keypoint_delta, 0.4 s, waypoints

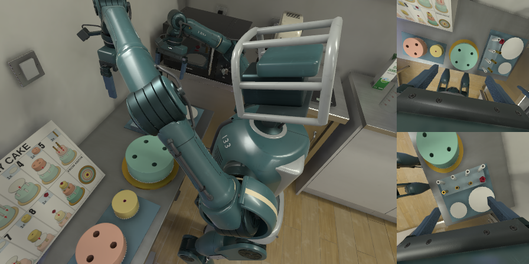R -75 508 826, -12 98 -17, -91 -4 42, 110. L -184 388 546, 0 100 0, 32 0 95, 110. Base. Camera 1642, 8 73 68, 99 -10 0

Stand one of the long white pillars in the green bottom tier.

R475498469502501503522508540 L500500500 B500500500
